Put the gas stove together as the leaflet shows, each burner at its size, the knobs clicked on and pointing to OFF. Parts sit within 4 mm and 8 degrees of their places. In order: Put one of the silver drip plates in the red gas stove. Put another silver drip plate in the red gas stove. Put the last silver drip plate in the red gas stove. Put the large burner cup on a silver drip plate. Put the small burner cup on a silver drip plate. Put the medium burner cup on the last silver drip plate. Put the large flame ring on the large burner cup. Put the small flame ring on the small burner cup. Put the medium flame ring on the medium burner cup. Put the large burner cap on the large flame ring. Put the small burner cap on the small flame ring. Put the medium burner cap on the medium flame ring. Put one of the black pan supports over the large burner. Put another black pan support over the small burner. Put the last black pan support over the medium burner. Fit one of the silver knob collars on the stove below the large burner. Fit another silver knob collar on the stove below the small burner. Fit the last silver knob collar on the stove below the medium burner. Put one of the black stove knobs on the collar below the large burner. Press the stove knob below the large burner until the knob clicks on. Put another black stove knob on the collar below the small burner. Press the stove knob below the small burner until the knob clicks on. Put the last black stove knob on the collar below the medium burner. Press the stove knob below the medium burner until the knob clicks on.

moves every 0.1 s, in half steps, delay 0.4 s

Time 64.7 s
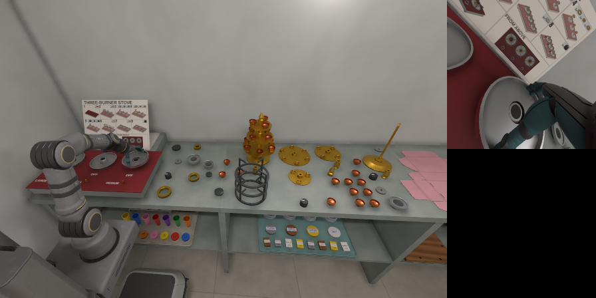C537 R366672463506600494523504597081t515485602i520608593m503607597e363587370

R502510501
R502510501
R500510500
R501512498
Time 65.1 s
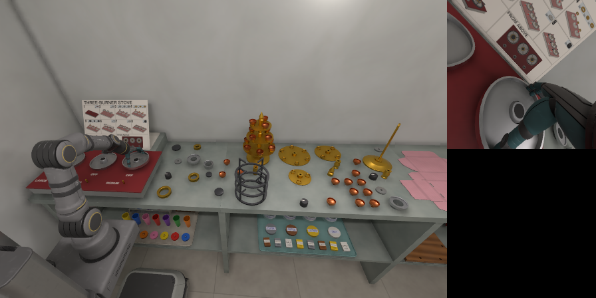C537 R366675463506600494523504597081t515485602i520608593m503607597e363588371

R501510498
R502506501
R502502501
R502502501
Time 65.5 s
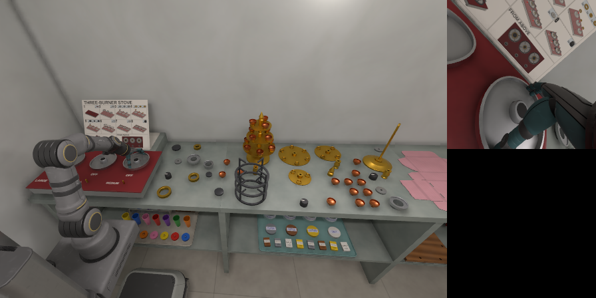C537 R366677463506600494523504597081t515485602i520608593m503607597e363588373

hold
hold
R502500501500500500500t497503501i497492505m500491504
Ri497487508m500485507
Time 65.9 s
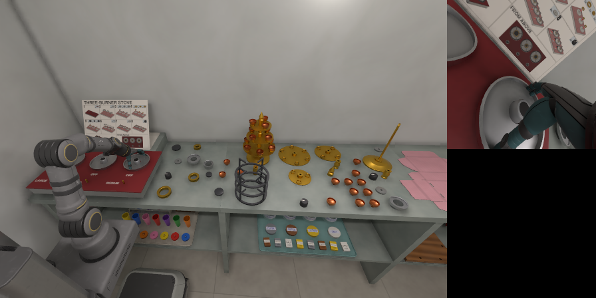C537 R366678463506600494523504597081t515485602i520608593m503607597e362588373

Ri498483510m501483508
Ri499487508m501491504
Ri500495503m501491504
Rt500502501i500498502m500496501
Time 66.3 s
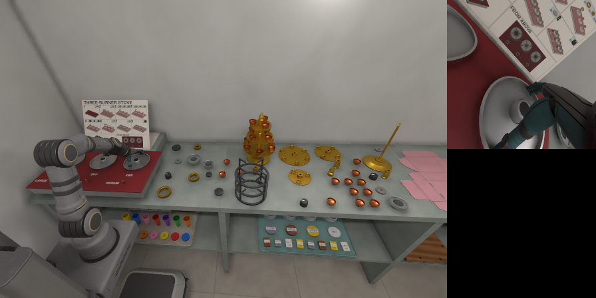C537 R366678463506600495522504597081t514485602i519606594m503605598e362588373

Rt500508502i500496501m500493502
Rt501500500i500497501m500491503
R502504501m500490503
Rt500496499m501489504
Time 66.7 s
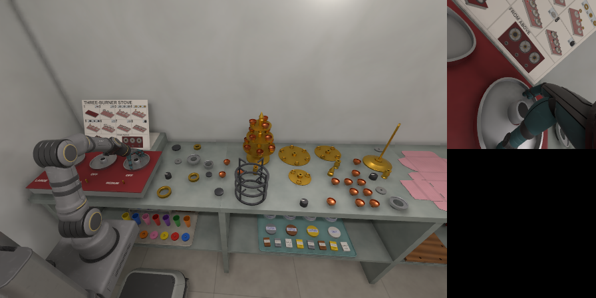C537 R366677464506600496522503597081t512488603i518593603m503598602e362588373

R502504504i500498501m501489503
R502502501m501490503
R502500501i501500500m501490502
R502492501i500501500m501491502
